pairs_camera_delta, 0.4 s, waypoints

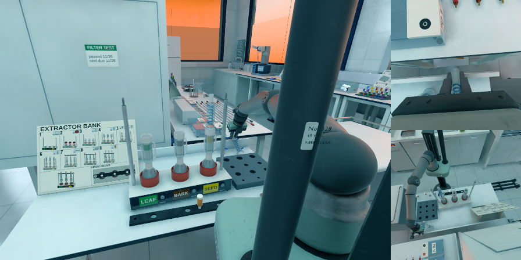R 241 45 1230, -12 71 70, 96 -9 25, 17. Base. Camera 569, 1 -93 -36

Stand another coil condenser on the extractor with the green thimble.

position x=+0 y=-9 z=-4 rotation rx=+0.0 ry=-0.2 rz=+0.0 grip=-17 | base forward=+0 left=+0 turn_left=+0.0
